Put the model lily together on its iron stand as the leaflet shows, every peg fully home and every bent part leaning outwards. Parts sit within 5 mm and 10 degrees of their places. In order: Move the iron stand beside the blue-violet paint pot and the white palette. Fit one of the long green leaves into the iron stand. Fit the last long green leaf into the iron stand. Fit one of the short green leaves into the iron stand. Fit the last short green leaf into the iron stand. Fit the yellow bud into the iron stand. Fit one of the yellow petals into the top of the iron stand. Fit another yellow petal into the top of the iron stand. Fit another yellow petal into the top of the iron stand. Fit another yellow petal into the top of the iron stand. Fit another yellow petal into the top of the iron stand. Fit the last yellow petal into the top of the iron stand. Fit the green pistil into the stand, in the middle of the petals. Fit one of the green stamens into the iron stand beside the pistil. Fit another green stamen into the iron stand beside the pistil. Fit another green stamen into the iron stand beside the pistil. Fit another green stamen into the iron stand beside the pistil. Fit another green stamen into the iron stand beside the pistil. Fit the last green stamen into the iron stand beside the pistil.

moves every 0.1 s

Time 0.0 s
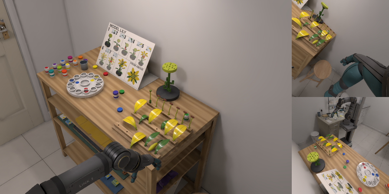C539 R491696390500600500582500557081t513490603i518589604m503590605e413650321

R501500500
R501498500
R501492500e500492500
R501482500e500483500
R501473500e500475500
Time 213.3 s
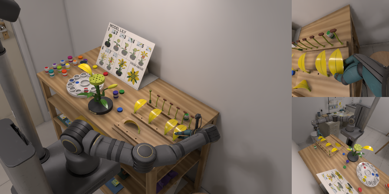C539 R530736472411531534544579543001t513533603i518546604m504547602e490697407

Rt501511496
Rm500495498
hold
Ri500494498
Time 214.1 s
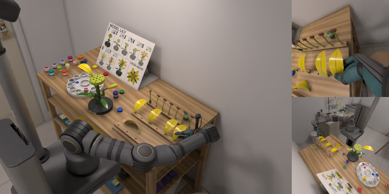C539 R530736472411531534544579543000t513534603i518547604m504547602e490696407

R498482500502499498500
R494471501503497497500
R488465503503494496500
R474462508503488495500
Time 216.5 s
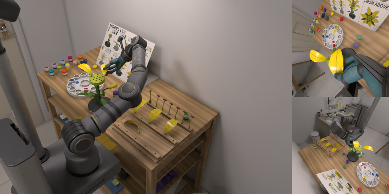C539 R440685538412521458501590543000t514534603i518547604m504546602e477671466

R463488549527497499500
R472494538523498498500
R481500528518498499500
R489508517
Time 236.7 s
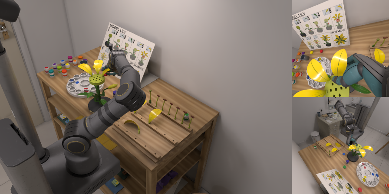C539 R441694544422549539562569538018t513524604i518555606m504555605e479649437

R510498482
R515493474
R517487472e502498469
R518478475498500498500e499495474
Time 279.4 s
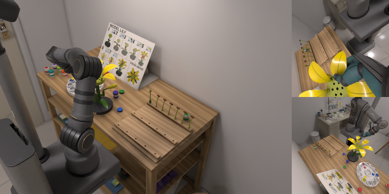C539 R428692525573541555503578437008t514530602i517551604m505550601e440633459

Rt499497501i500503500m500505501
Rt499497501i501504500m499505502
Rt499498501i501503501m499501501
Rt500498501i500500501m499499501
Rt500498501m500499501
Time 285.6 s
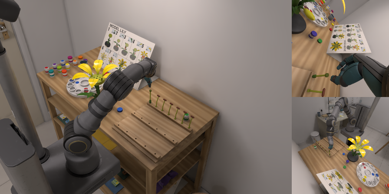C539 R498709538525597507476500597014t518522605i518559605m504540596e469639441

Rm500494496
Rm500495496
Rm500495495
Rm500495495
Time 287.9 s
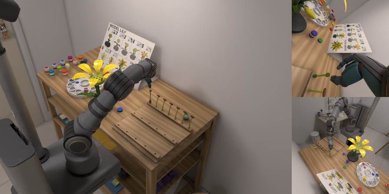C539 R499712538525597507476500597007t518522605i518559605m505525573e469640441

R505524502
R505521501m500501499
R505518501m500501499
R504515501m500501499
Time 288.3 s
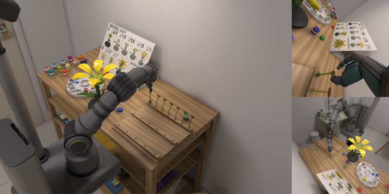C539 R500719538525597507475500597008t518522605i518559605m505526572e472643443

R504512500m500500498
R503508500m500500498
hold
Rm500501498
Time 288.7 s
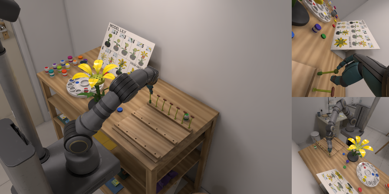C539 R501722539525597507476500597008t518522605i518559605m505526570e473644443

R500500500
hold
Rm500501498
Rt500504500i500498500
Rt500506500i501495499
Rt500507499i501495499m500501498
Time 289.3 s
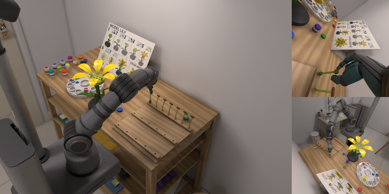C539 R501722539525597507476500597005t518525605i518556605m505528566e473644444

Rt500507499i501495499
Rt500507498i500495498
Rt500507499i500495499m500500499
Rt500507498i499495498
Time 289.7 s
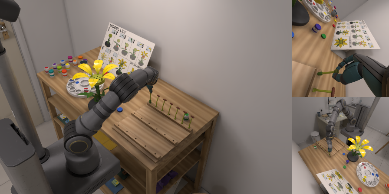C539 R501722539525597507476500597000t518531604i519552604m505529565e473644444

Rt501508498
Rt502508497
hold
Rt501507498
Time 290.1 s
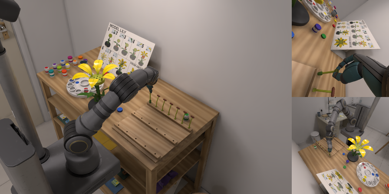C539 R501722539525597507476500597000t519533604i518553604m505528564e473644444

Ri500493498
hold
hold
R500490500
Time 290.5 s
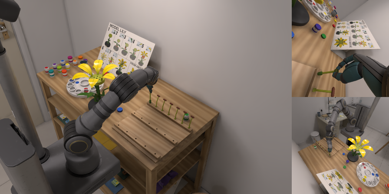C539 R501722539525597507476500597000t519533604i519553604m505528564e473644444

R500479500
R496468500
R491461499
R480454499
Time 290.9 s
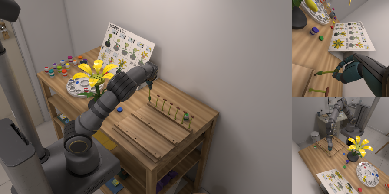C539 R500714539525596507476500597000t519533604i519553604m505528564e471641442

R470448499
R460444499
R452441499e464474488
R448439499e461476488
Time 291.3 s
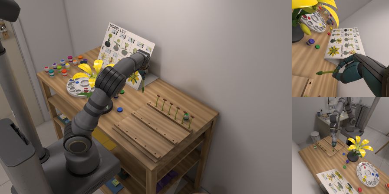C539 R489697539526596507476499597000t519533604i519553604m505528564e461633439

R447438499e459478489
R446438499
R446438499
R446438499
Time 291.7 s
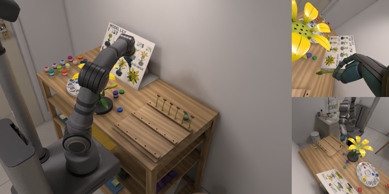C539 R472678539526596507476499597000t519533604i519553604m505528564e448626436

R446440499
R444448499
R443460499
R443481499
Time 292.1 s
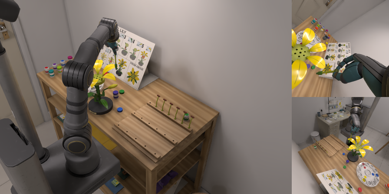C539 R455661539526596507476499597000t519533604i519553604m505528564e436624435

R444500499
R448515499
R454523499500499501500
R464525499
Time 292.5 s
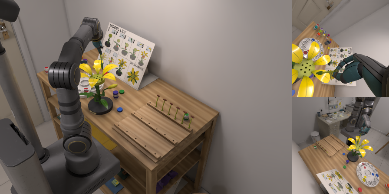C539 R438663539526596507475500597000t519532604i519553604m505528564e425623434

R474525499
R485524500
R493522500
R498516500
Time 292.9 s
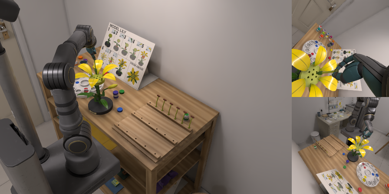C539 R431670539525597507475499597000t519532604i519553604m505528564e422623433

hold
hold
hold
hold
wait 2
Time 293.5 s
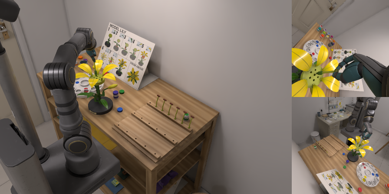C539 R431673539525597507475499597000t519532604i519553604m505528564e422623433

hold
R502499499
hold
hold
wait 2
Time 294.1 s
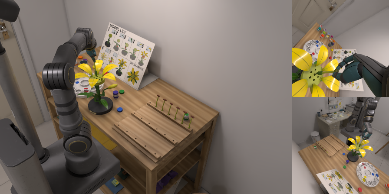C539 R431673539525597507475499597000t519532604i519553604m505528564e422623433

R501502499499501499500
R501505498498501499500
R501506498498500499500
R502505499498500499500
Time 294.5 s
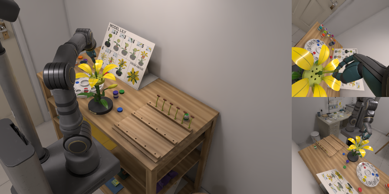C539 R431674538526596505475501597000t519532604i519553604m505528564e423623433

R502503500
R502502500
R502502501
R502503501
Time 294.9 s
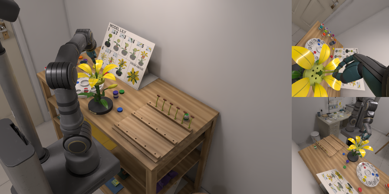C539 R431675539526596504475502597000t519532604i519553604m505528564e424623434

hold
R502503500
hold
hold
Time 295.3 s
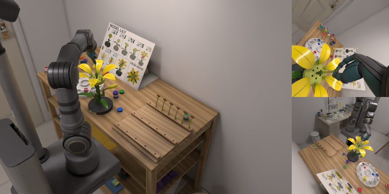C539 R431676539526596504475502597000t519532604i519553604m505528564e425623434

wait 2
R501502499
R501504499
R501505499
R501506500
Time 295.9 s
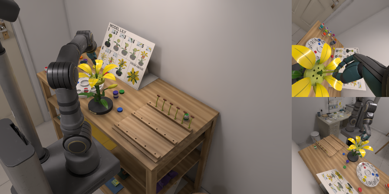C539 R431677539526596504475502597000t519532604i519553604m505528564e425623434

R501506500
R501506500
hold
hold
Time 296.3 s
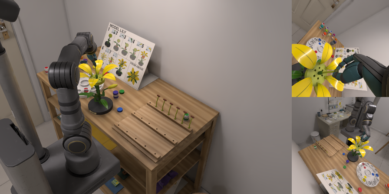C539 R431679539526596504475502597000t519532604i519553604m505528564e426623434

hold
hold
Rt503496500i500502500
Rt504497500i499502500
Rt505497499i499503500
